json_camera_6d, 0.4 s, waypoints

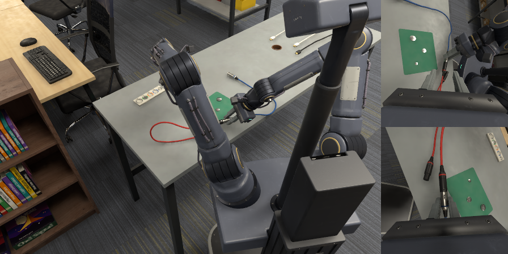R 158 -31 1228, -50 46 74, -33 -89 32, 18. L 38 -138 1153, 63 60 49, 43 26 -86, 42. Base. Camera 912, -4 -69 -72
{"right": {"position": [0.158, -0.031, 1.228], "rotation": [-0.799, 0.086, -0.596, -0.335, -0.886, 0.321], "gripper": 0.018}, "left": {"position": [0.038, -0.138, 1.153], "rotation": [0.647, -0.757, 0.096, 0.432, 0.260, -0.864], "gripper": 0.042}, "base": [0.000, 0.000, 0.000]}

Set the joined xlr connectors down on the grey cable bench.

{"right": {"position": [0.158, -0.021, 1.237], "rotation": [-0.854, -0.016, -0.519, -0.317, -0.776, 0.545], "gripper": 0.000}, "left": {"position": [0.038, -0.138, 1.153], "rotation": [0.647, -0.757, 0.096, 0.432, 0.259, -0.864], "gripper": 0.042}, "base": [0.000, 0.000, 0.000]}
